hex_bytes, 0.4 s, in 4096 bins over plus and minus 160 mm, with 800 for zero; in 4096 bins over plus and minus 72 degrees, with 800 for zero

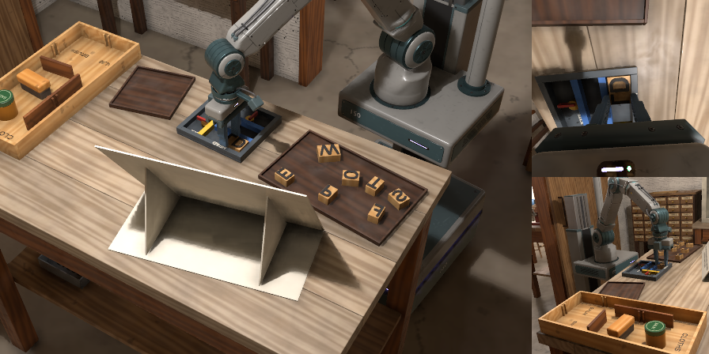R -106 1187 1310, 0 100 0, -57 0 -82, 37. Camera 1224, -1 71 70, 100 2 0

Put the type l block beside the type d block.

8067FF8008098077FE877
